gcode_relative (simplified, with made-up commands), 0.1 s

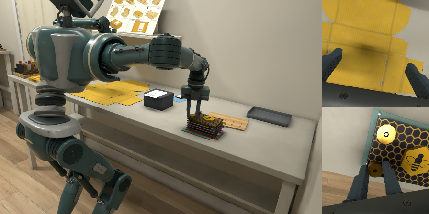R 267 -478 873, -1 0 -100, 51 -86 -1, 24. L 400 139 1006, 38 1 -93, 3 -100 0, 110. Base. Camera -566 -916 1251, 76 55 -35, 60 -80 5

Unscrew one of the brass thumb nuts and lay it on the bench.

T1 G91 G1 X0.0 Y0.0 Z0.0 A0.1 B-0.2 C12.9 S14.5
